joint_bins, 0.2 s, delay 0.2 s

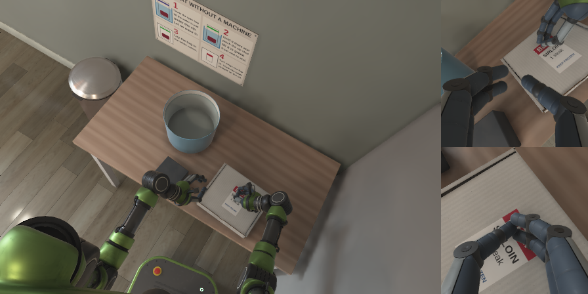R joints 5 15 58 50 -92 16, 567 -109 96, 41 46 -79, 74 -67 0, 0, tips 0 -6 145, 12 4 146, -12 3 146. L joints -6 -10 105 44 -87 16, 495 47 221, 67 -46 -59, -73 -55 -40, 17, tips 0 18 146, 12 -16 146, -12 -16 146. Torso joints 801. Base. Camera 129 -21 1481, 40 4 -92, 35 -93 11

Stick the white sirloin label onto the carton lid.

128 132 117 128 132 123 0 128 128 128 128 128 128 128 128 128 128 129 127 128 128 128 34 128 128 128 128 128 128 128 128 128 128 128 128 128
